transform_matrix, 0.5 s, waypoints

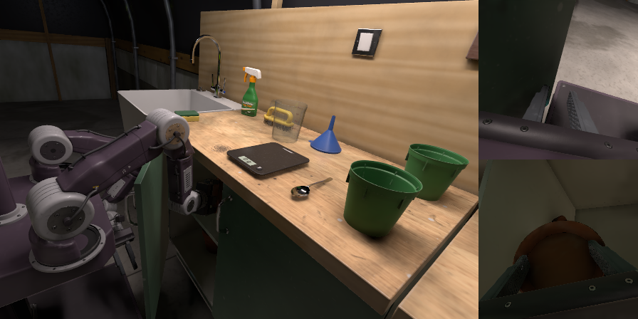R 565 -31 620, 79 45 -41, 30 31 90, 101. L 208 -17 398, 8 -83 -56, -100 -9 0, 33. Camera 82 -741 1196, 57 70 -42, 80 -59 10
right matrix: -0.530 0.297 0.794 0.565 0.841 0.309 0.445 -0.031 -0.113 0.903 -0.414 0.620; gripper: 0.101
left matrix: 0.053 -0.996 0.077 0.208 -0.556 -0.093 -0.826 -0.017 0.829 0.001 -0.559 0.398; gripper: 0.033

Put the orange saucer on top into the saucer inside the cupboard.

right matrix: -0.530 -0.239 0.813 0.588 0.441 0.741 0.506 -0.009 -0.724 0.627 -0.287 0.624; gripper: 0.110
left matrix: 0.053 -0.996 0.077 0.208 -0.557 -0.093 -0.825 -0.017 0.829 0.001 -0.559 0.398
